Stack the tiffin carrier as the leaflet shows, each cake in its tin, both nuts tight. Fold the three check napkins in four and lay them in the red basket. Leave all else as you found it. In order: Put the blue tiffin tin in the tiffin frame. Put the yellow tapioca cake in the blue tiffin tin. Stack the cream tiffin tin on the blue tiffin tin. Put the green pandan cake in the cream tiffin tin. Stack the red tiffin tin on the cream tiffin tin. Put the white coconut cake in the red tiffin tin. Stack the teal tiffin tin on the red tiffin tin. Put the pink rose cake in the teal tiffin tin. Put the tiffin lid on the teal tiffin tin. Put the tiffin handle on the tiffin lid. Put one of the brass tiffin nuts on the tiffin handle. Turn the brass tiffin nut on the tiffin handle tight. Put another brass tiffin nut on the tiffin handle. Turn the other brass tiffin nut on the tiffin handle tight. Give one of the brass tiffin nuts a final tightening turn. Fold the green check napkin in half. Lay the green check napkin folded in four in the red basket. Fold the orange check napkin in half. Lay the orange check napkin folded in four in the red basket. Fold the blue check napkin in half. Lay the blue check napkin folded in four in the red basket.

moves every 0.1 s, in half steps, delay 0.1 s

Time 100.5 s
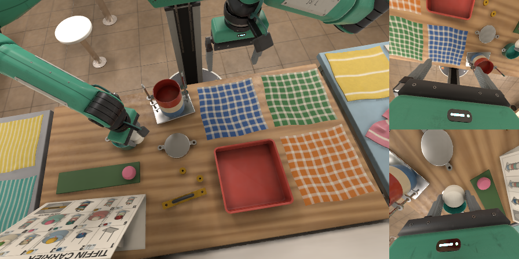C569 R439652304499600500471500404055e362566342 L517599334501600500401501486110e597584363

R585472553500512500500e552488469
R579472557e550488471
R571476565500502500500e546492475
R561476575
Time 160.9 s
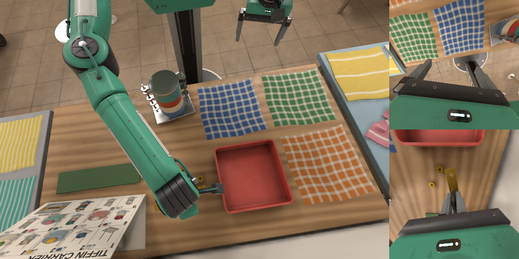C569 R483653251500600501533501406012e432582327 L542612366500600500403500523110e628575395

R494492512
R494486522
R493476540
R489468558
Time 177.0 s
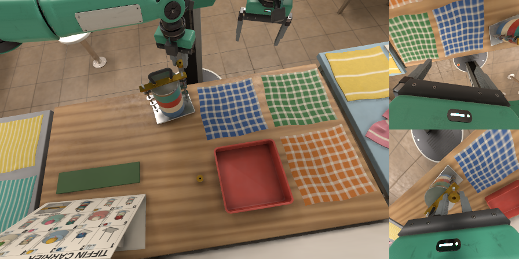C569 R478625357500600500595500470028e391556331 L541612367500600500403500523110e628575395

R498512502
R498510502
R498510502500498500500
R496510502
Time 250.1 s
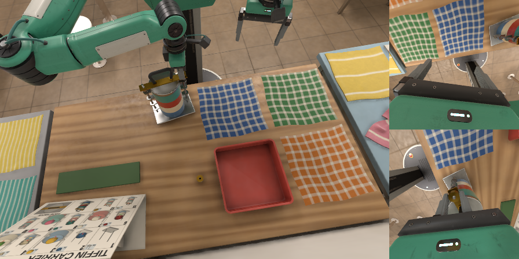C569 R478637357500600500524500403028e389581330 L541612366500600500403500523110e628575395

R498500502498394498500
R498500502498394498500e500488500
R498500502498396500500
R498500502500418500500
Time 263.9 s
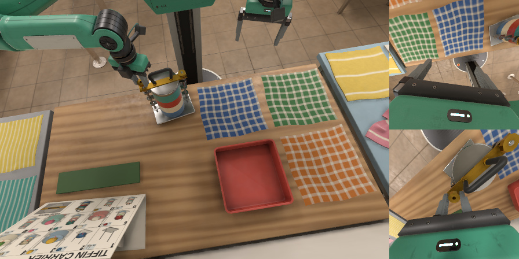C569 R442633345500600500596500471028e350576352 L541612366500600500403500523110e628575395

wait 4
R498498502
hold
R498498502
R498500502
hold
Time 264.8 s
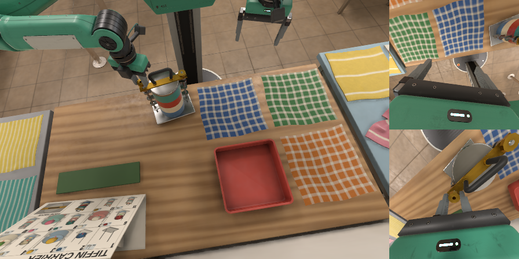C569 R442633345500600500596500471028e349576352 L541612366500600500403500523110e628575395

R500502502
R500502502
R500504502
hold
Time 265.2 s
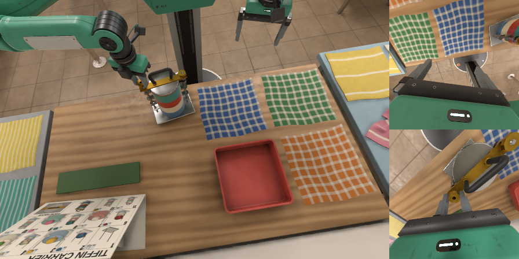C569 R442633345500600500596500471028e349576352 L541612366500600500403500523110e628575395

R500502502
R500502502
hold
R498502502
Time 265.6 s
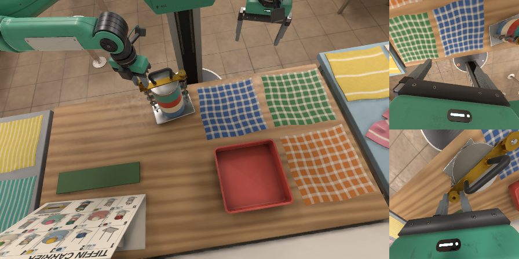C569 R442634345500600500596500471028e349576352 L541612366500600500403500523110e628575395

R498502502
R500502504
R500502504
R500502502
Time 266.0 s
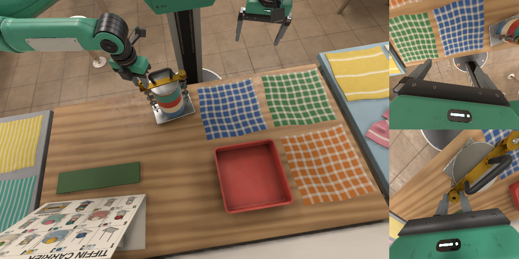C569 R442635345500600500596500471028e349577352 L541612366500600500403500523110e628575395

R500502502
R500502502
R500502502
R498502502
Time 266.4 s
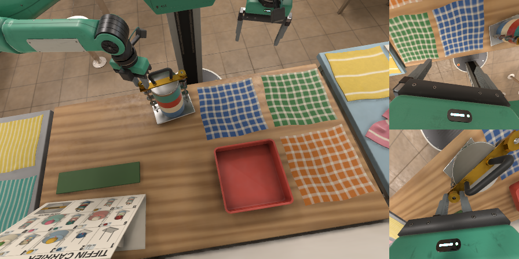C569 R442636345500600500596500471028e349577352 L541612366500600500403500523110e628575395

R498502502
R500502502
R500502504
R500498502
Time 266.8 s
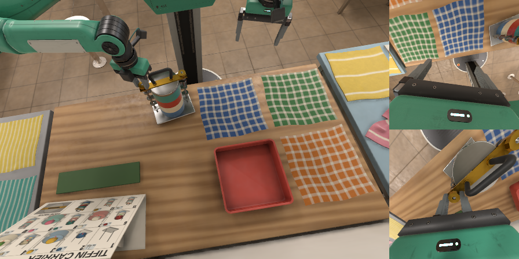C569 R442636345500600500596500471028e349578352 L541612366500600500403500523110e628575395

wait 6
R498498504
hold
R498498504500530500500
R498498504500570500500
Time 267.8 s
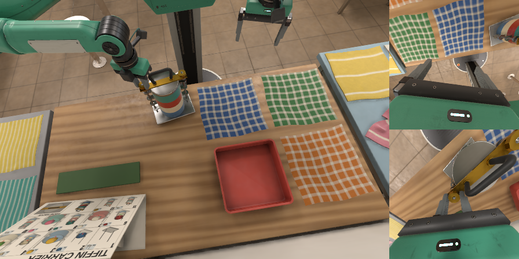C569 R442636345500600500593499464028e349578352 L541612366500600500403500523110e628575395

R498498504502596500500
R498498504502606500500e502504500
R498498502500608502500
R498498502500606502500
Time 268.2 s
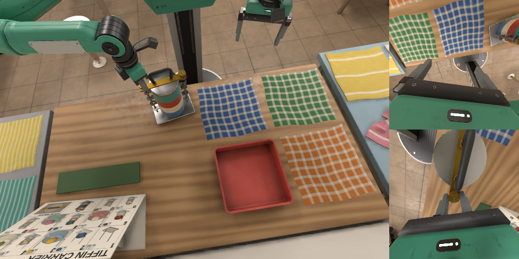C569 R442636345500600500547500412028e349579352 L541612366500600500403500523110e628575395

R498498504500606500500
R498498504500604500507e502502500
R498498504502604500500
R498498504502604500500
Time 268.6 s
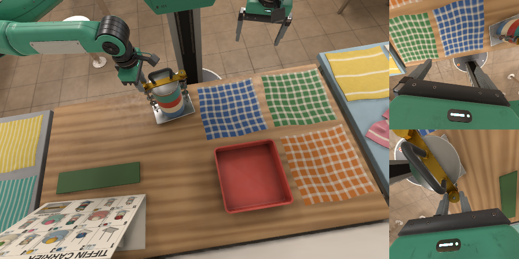C569 R442636345501600500474500404027e349580353 L541612366500600500403500523110e628575395

R498498504500576502500
R498498504500536502500
hold
hold
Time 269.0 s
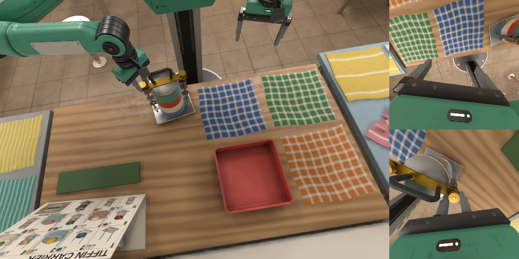C569 R442636345500600500443500418026e349581353 L541612366500600500403500523110e628575395

R498498504500500500515
R498498504502500500509
hold
hold
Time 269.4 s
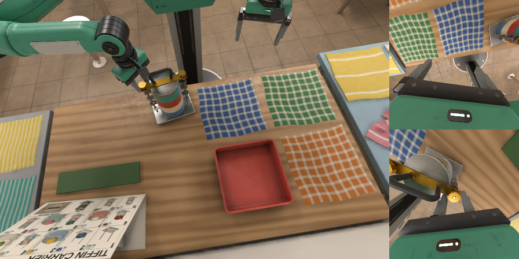C569 R442636346500600500443500418035e349581353 L541612367500600500403500523110e628575395

hold
R500500502
R500500502498488500500
R500500502498450500500e498492498
R500500502500414500500
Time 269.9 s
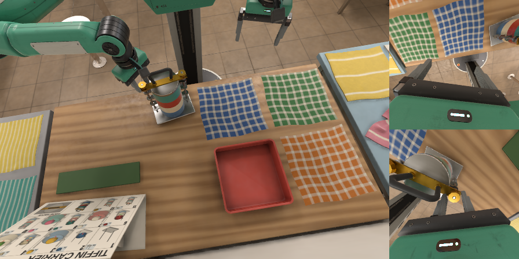C569 R442637345500600500449500414035e349580353 L541612366500600500403500523110e628575395

R500498502500398500500
R500498502500396498500
R498498502500394498500e496492502
R498498502500396500500
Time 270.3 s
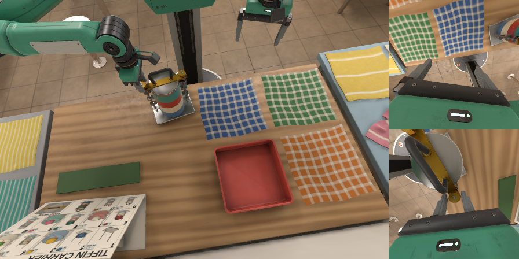C569 R442637345500600500518500402035e349579353 L541612366500600500403500523110e628575395

R500498502498394500500
R500500502498396500500
R500498502500396500500
R500498502500408500500e500494498
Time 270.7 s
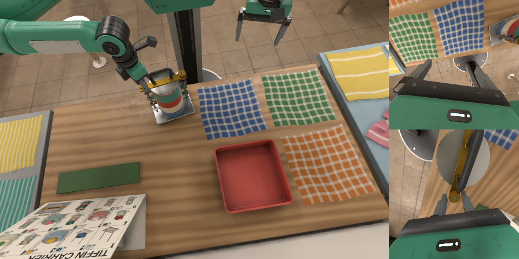C569 R442637345500600500585500448035e349579352 L541612366500600500403500523110e628575395

R500498502500444500500
R500498502500480500500
hold
hold
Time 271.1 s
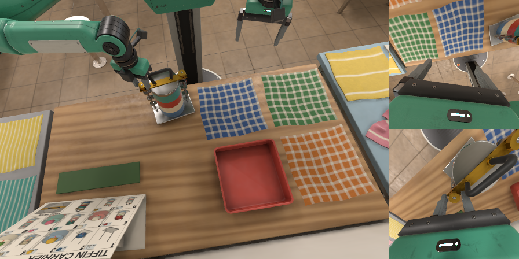C569 R442636345500600500596500471035e350578352 L541612366500600500403500523110e628575395

hold
hold
R500500502
hold
R500500502
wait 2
R500498502500500500496
hold
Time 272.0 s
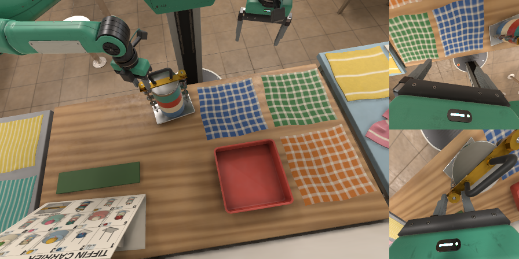C569 R442637345500600500596500471031e350578352 L541612366500600500403500523110e628575395

R500498502500500500496
hold
R500500502500500500496
hold
R500500502500512500496
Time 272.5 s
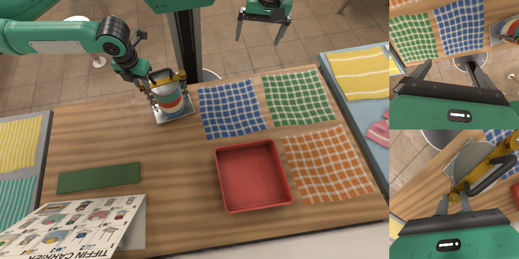C569 R442637345500600500596500471028e350578352 L541612366500600500403500523110e628575395

R500500502500550500500
R500500502500586500500e498500500
R500500502500604500500
R500498502500606500500
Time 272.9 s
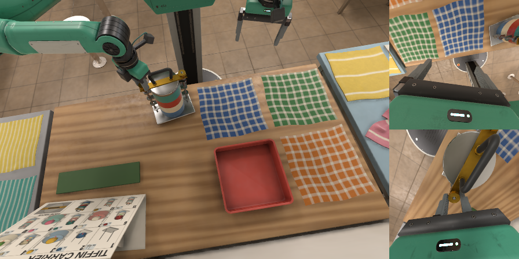C569 R442637345500600500569500428028e350578352 L541612367500600500403500523110e628575395

R500498502500604500500
R500498502500596500500
R500498502500572500500
R500498502500548500500e504498498
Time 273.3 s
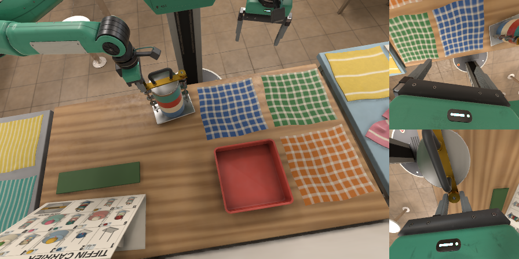C569 R442637345501600500510500401028e349580353 L541612366500600500403500523110e628575395

R500498502500536500500
R500498504502534500500
R500498504502534500500
R500498504500544500500
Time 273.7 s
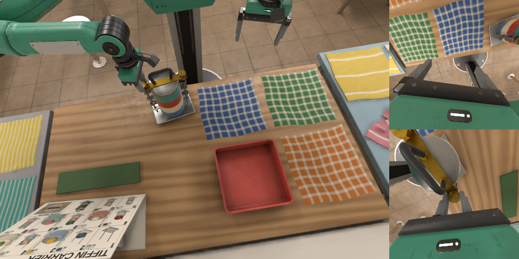C569 R442637345501600500485500401028e349580352 L541612366500600500403500523110e628575395

R500498504500568500500
R500498504502580500500e504498498
R500498504500554500500
hold
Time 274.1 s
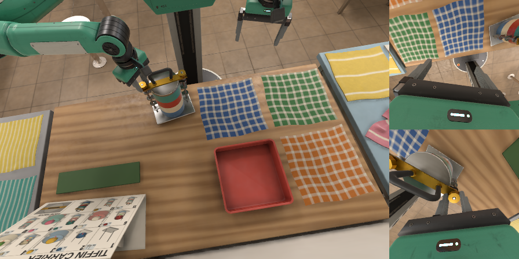C569 R442637345501600499443500418028e349580352 L541612366500600500403500523110e628575395

hold
R500498504502498500515
R500498504502498500507
hold
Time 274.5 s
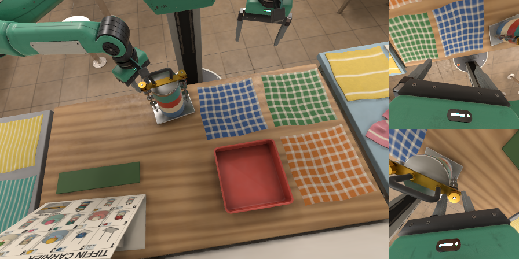C569 R442637345501600500443501418037e349580352 L541612366500600500403500523110e628575395

R498500500498470500500
R498500500498430500500
R500498502500402500500
R500498502500396500500
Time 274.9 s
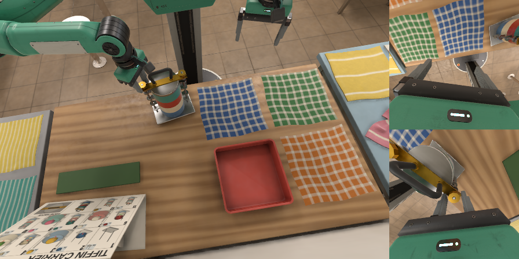C569 R442637345500600500481500402035e349580352 L541612366500600500403500523110e628575395

R500498502500396500500
R500498502500394500500e498494498
R500498502500394498500
R500498502498394498500
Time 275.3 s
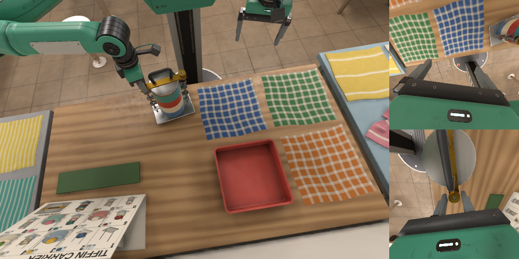C569 R442637345501600500561500421035e349579352 L541612366500600500403500523110e628575395

R498500502498394500500e502490498
R498500502498396500500
R500498502500426500500
R500498502500464500500
